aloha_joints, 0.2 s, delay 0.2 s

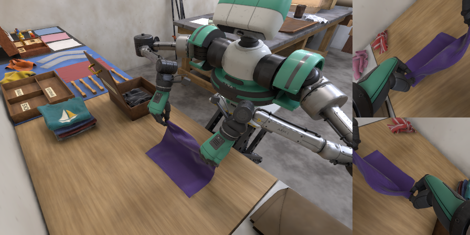R joints 91 61 -80 137 71 -81 71, 373 -105 118, -27 8 -96, 96 15 -25, 0, tips 12 47 121, 17 54 124, 7 45 63, -10 43 56, -22 42 51. L joints 68 65 -61 139 67 -83 63, 368 129 102, -26 -9 -96, -95 18 25, 0, tips 16 -45 121, 17 -56 124, 7 -45 63, -10 -43 56, -22 -42 51. Torso joints 223. Base. Camera 749 384 641, -51 -59 -63, -75 66 0
[1.194, 1.139, -1.059, 2.434, 1.164, -1.444, 1.101, 0.00, 0.016, -0.045, 0.121, 0.017, -0.056, 0.124, 0.007, -0.045, 0.063, -0.010, -0.043, 0.056, -0.022, -0.042, 0.051, 1.592, 1.062, -1.404, 2.396, 1.247, -1.407, 1.242, 0.00, 0.012, 0.047, 0.121, 0.017, 0.054, 0.124, 0.007, 0.045, 0.063, -0.010, 0.043, 0.056, -0.022, 0.042, 0.051, 0.223, 0.000, 0.000, 0.000]

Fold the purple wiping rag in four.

[1.210, 1.073, -1.063, 2.318, 1.187, -1.460, 1.031, 0.00, 0.021, -0.079, 0.099, 0.025, -0.019, 0.099, 0.007, -0.045, 0.063, -0.010, -0.043, 0.056, -0.022, -0.042, 0.051, 1.563, 1.073, -1.432, 2.410, 1.037, -1.348, 1.256, 0.00, 0.022, 0.080, 0.099, 0.025, 0.017, 0.098, 0.007, 0.045, 0.063, -0.010, 0.043, 0.056, -0.022, 0.042, 0.051, 0.223, 0.000, 0.000, 0.000]
